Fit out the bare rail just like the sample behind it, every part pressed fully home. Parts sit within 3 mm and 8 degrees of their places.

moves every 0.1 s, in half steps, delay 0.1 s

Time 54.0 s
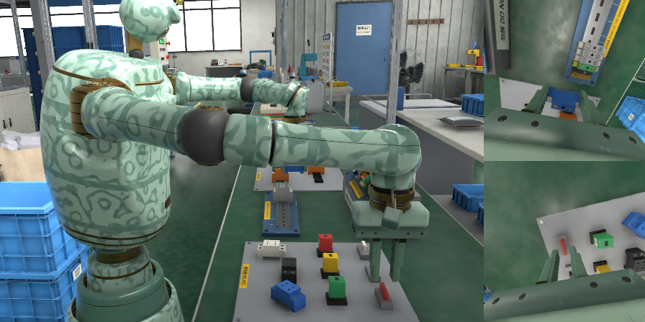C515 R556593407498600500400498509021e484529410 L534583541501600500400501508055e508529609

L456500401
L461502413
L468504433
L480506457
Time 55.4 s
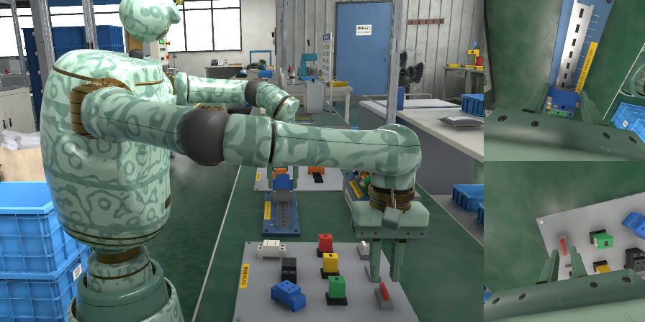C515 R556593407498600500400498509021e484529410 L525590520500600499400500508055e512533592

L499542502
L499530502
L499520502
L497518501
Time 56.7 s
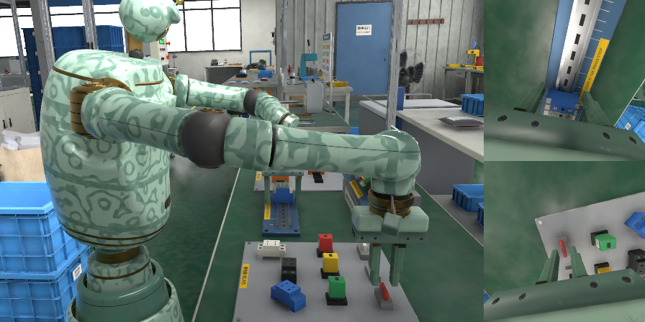C515 R556598407498600500400498508021e485532412 L525599520500600499400500508070e511538592

R497514501 L497496501
hold
hold
R500498500500500500479
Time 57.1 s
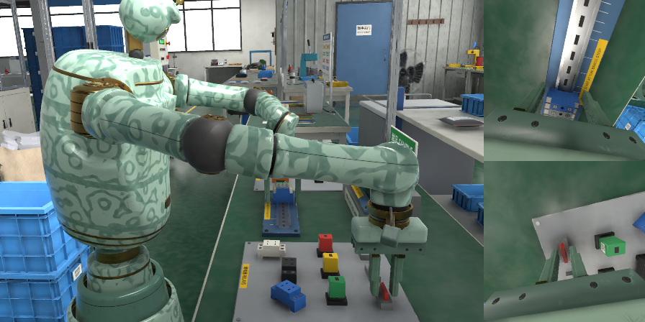C515 R556600407499600499400499509021e485533412 L525598520501600499400501508070e511538592

hold
hold
hold
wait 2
R499476502 L499476502
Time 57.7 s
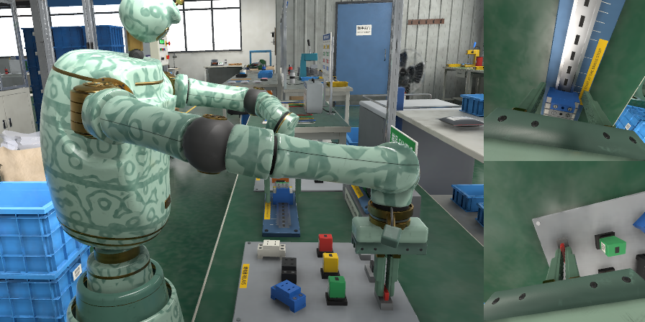C515 R556600407499600499400499509006e485533412 L525598520501600499400501508070e511538592

R496452507 L500454509
R490438535 L501442539
R483442570 L505448575
R474458598 L508464602
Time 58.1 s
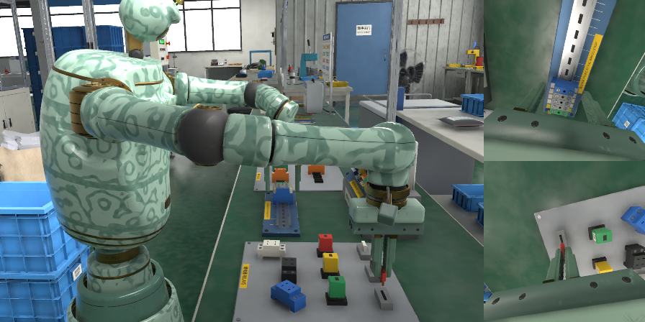C515 R554589416499600499400500509006e483527409 L526587531501600499400501508070e510531600

R470478611 L507484613e468498601
R468492617 L507498617e459510601
R469496615 L507502617
R468496617 L509502618
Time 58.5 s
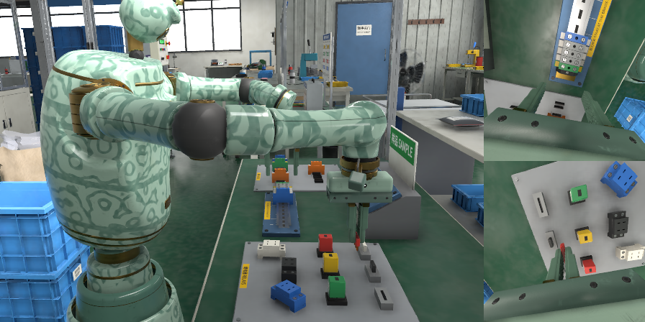C515 R549587437499600499400499509006e483526408 L527586551501600499400502508070e502531621

R468496617 L507504617
R468498617 L508504616
R469498615 L508504616
R469498615 L509504618
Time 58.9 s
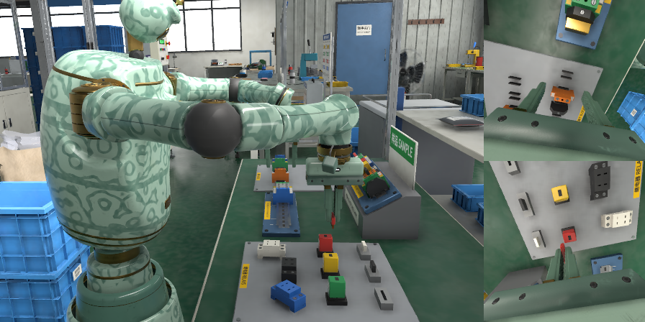C515 R542586461499600499400499509006e488527414 L530587575501600499400502509070e489532637

R469496615 L507504617
R469498615 L508502616
R469498615 L508502616
R470498614 L509502614
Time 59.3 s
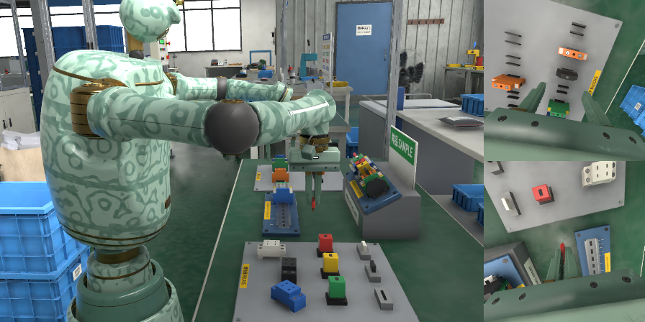C515 R536586485499600499400499509006e495528426 L532588600502600499400502508070e476531648

R469496615 L508502611
R470496614 L507500588
R469496613 L505500566
R470496611 L502500538
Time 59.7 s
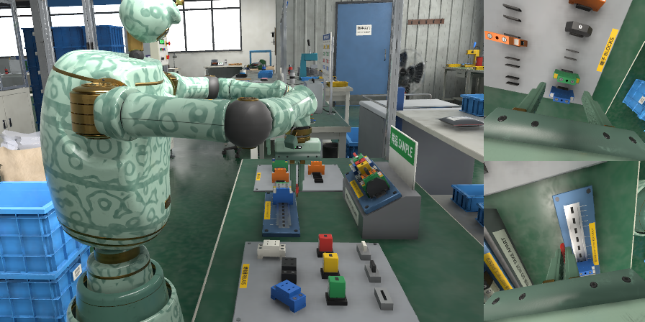C515 R530585508499600499400499509006e501529443 L533588619501600499400501508070e468530653

R470496609 L501500519
R476498590 L499500506
R482498563
R490498535
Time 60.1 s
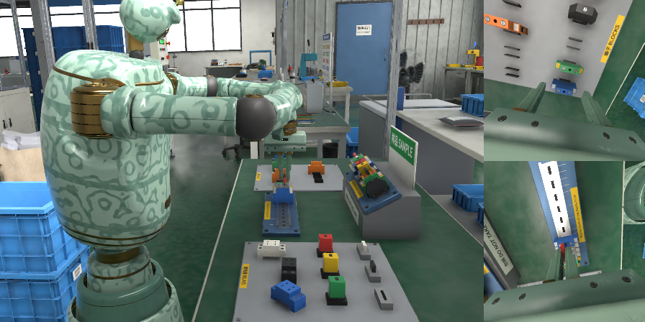C515 R525585527499600499400499509006e503530459 L534589621502600500400502508070e467530653

R496498516
R497500505
hold
hold
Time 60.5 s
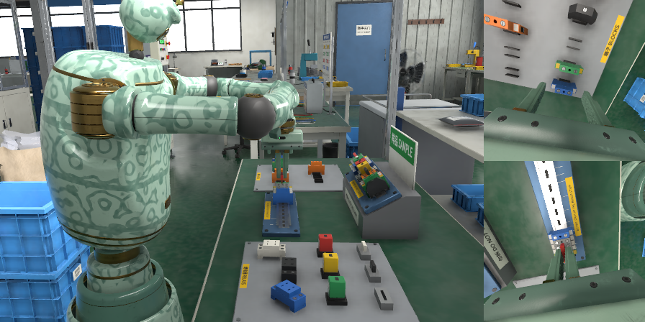C515 R525585529499600499400499508006e504530461 L534589621502600500400502508070e467530653

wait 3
R503504499
R504510500
R503516499
R500516500
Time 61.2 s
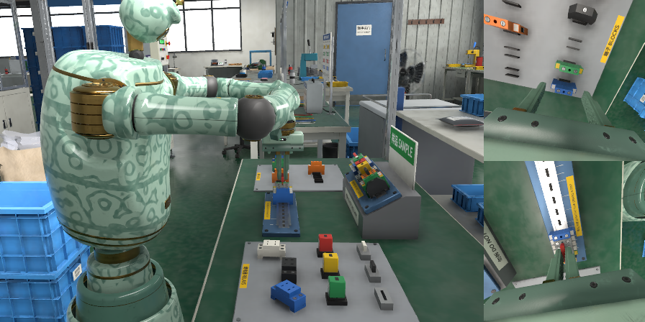C515 R525587529499600499400499508006e503531461 L534589621502600500400502508070e467530653

R498516499
R500516500501500498500
R500514500
R498512499
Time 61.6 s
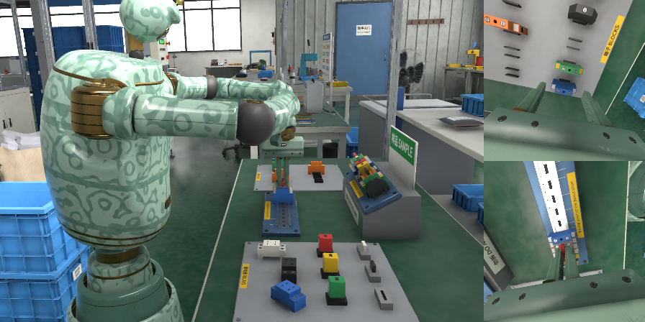C515 R526590529500600499400500508006e503533461 L534589621502600500400502508070e467530653

R498510499
hold
hold
R498504499500500500523 L500514500
R498500499 L500530500
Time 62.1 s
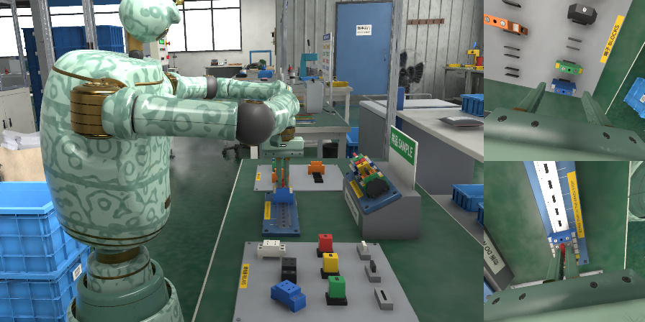C515 R525590529500600499400500508014e503533461 L534590621502600500400502508070e467531653

L500544500
L498544499
L498536499
L500524500
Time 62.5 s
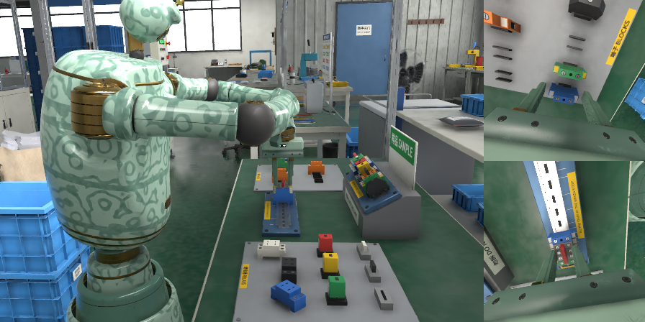C515 R525590529500600499400500508029e503533461 L534598621501600500400501508070e468533652

L500512500
hold
hold
L497498501500500500475
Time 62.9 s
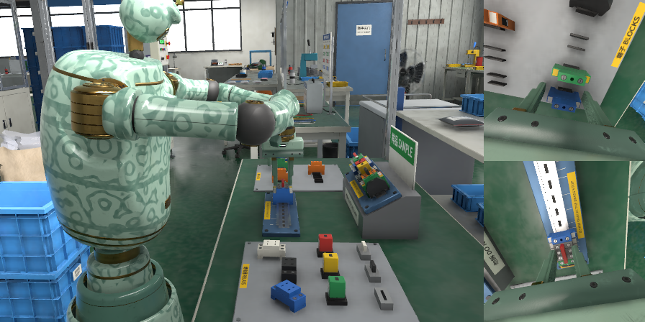C515 R525590529500600499400500508029e503533461 L534600621502600500400502508070e468534652

hold
hold
hold
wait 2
R497478496 L500478500
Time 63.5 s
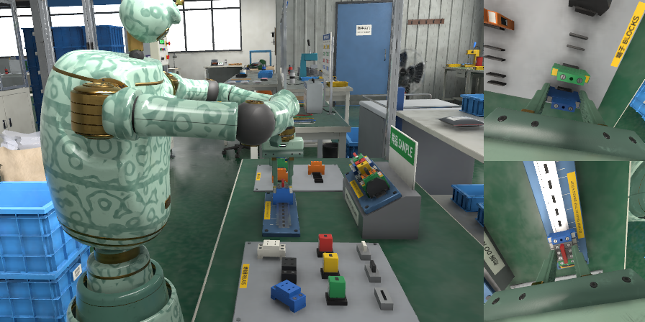C515 R525590529500600499400500508029e503533461 L534600621501600500400501508055e468534652

R495462484 L500454496
R490468447500502500500 L497430476
R483488409 L495422450
R481504388500504500500 L494438419
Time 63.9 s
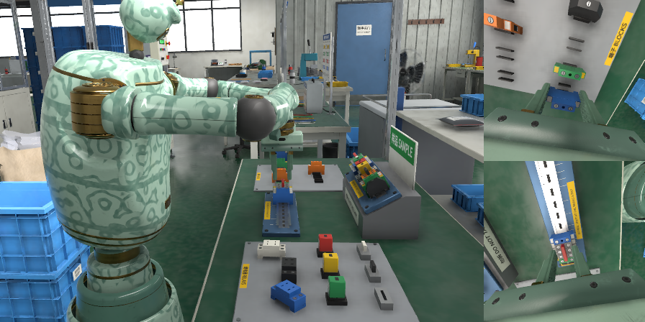C515 R524585523500600499400500509029e503530451 L533590618502600500400502508055e468531652

R480512382 L492458398e545488476
R478516386499502502500 L489478390e553492470
R479516388 L489486390e559494462
R478516386499502502500 L490492388
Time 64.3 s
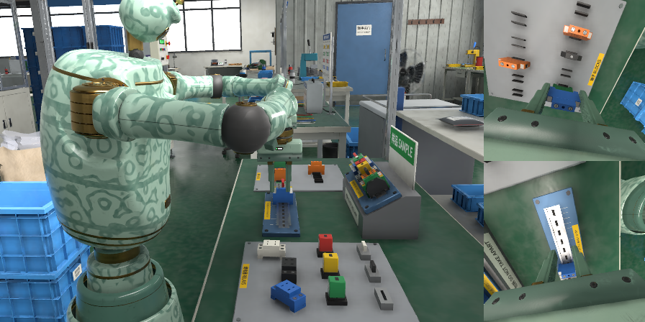C515 R519588496500600500401500511029e496531428 L531582595502600500400501508055e479529646

R479516384499504502540 L491490386
R478516386499502502540 L488490387
R478518386499502502538 L490490388
R480516387 L489490390
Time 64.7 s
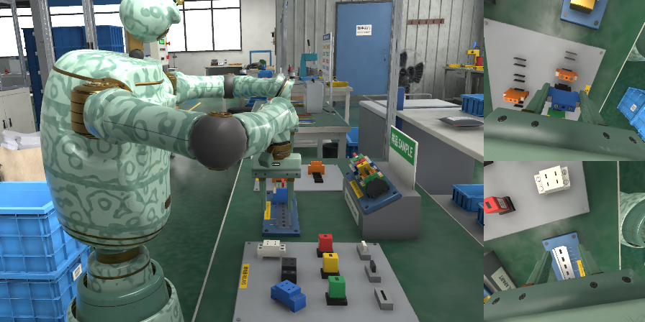C515 R516591476499600500401499512072e482532408 L529581574501600500400501508055e492528635

R480516389497502501500 L491490386
R482512411497502501500 L490490388
R488508434e450490462 L490490388
R491504461e472492480 L489490390
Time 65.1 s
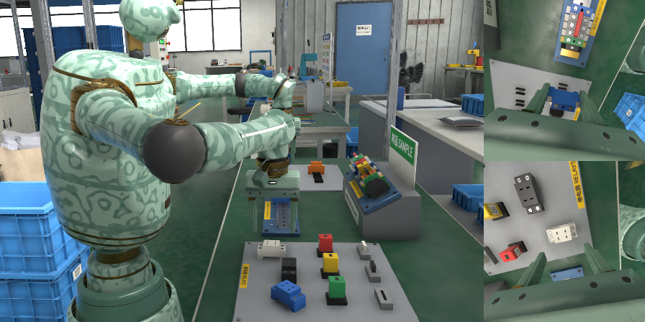C515 R512594454499600500401499514072e469531397 L527579548501600500400501508055e504526618

R495502479e485494490 L490492388
L490498388
L492508393
L494524415
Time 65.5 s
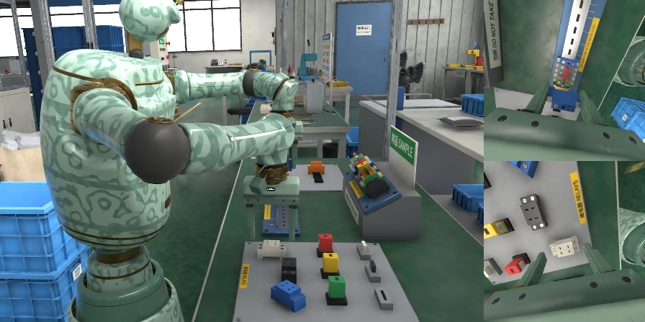C515 R511594451499600499401499514072e467531396 L525578528500600500400500509055e511524597

L495536443
L497532471
L499520490
hold
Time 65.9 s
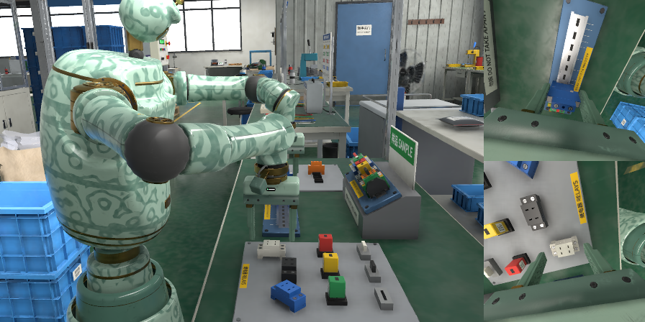C515 R511594451499600499401499514072e467531396 L524584517500600500400500508055e512528589

hold
hold
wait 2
L499514502
L499530502
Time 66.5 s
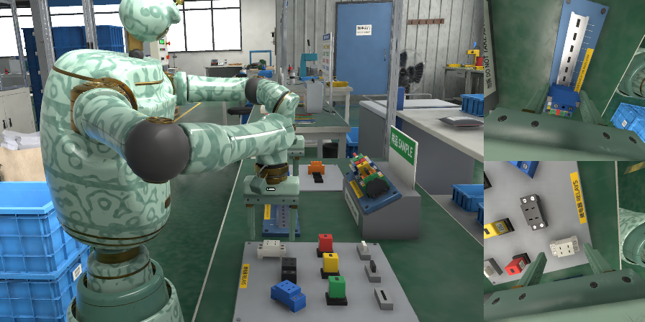C515 R511594451499600499401499514072e467531396 L524585517501600499400501509055e512529589

L499544502
L499550502
L499542502
L499530502
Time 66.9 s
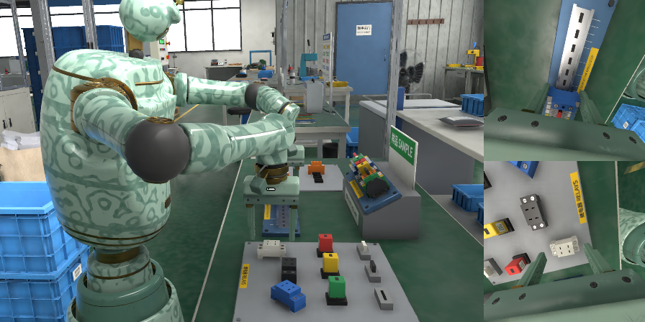C515 R511594451499600499401499514072e467531396 L524594517500600499400500508055e511536589

L499520502
L499518502
L497516501
L498518499
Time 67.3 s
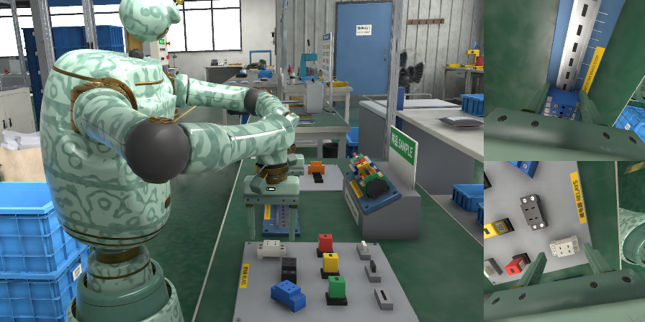C515 R511594451499600499401499514072e467531396 L524598517501600499400501508055e511538589

hold
L498516499
R501500498
hold
R501502498 L498516499500500500515
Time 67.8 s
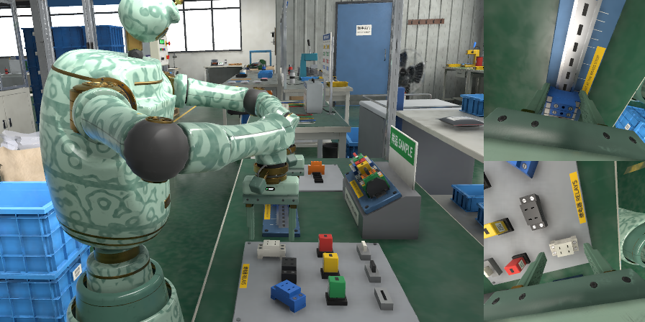C515 R511594451499600499401499514072e467531396 L524598518501600499400501508055e511538589

R500510500 L498508499
R500522500 L500492500
R497532501 L500482500
R497538501501500498500
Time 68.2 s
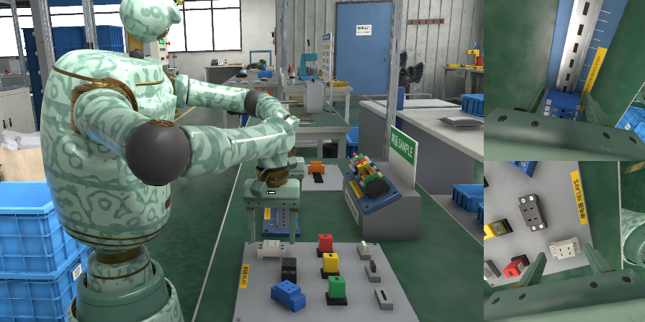C515 R511597451499600499401499514072e467533396 L524598517501600499400501508070e511538589

R500530500
R500518500
R499508502 L497498501
hold
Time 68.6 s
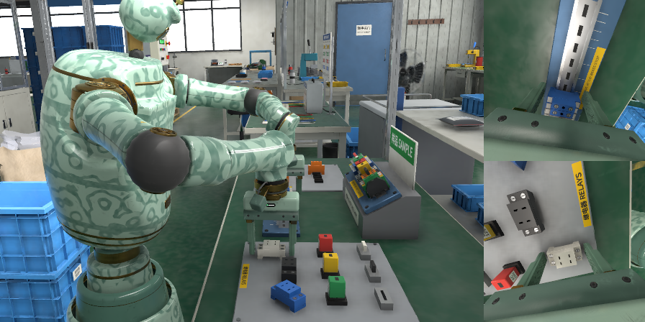C515 R511603451499600500401499514072e467535396 L524598517501600499400501508070e511538589

R500500500
R498500499500500500475
hold
hold
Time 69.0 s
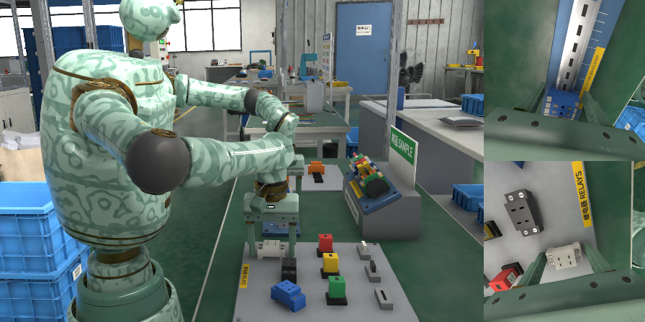C515 R511603451499600500401499514057e467535396 L524598517501600499400501508070e511537589

R500498500
hold
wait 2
R500480504 L500480500
R502464517 L499462506
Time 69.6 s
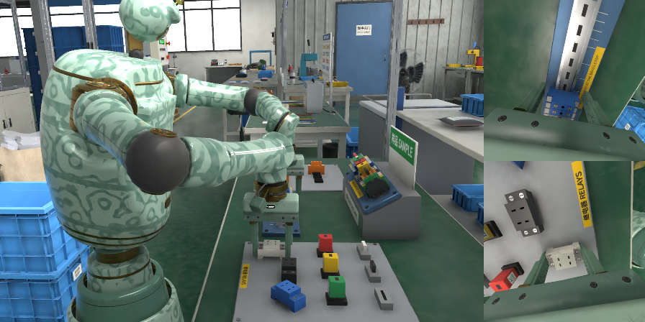C515 R511602451499600500401499514057e467535396 L524597517501600499400501508070e511537589

R509464550 L501446532
R516476584500498500500 L502446563
R520488602 L507464588e485484583
R520494606500496500500 L507484601
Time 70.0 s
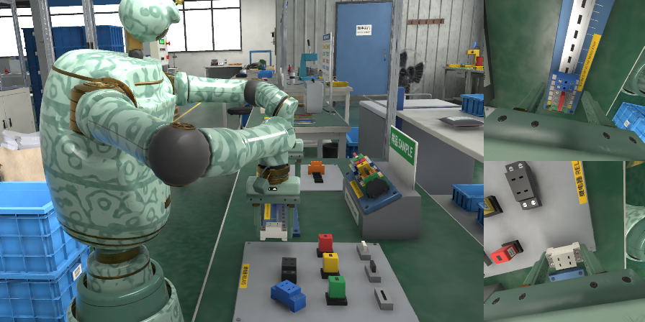C515 R514597466499600499401499513057e478534405 L525587529501600499400501508070e510530601

R519498608 L505498605
R521498609 L505502608
R521500609501498498500 L505506608
R519500608501496498500 L505506608
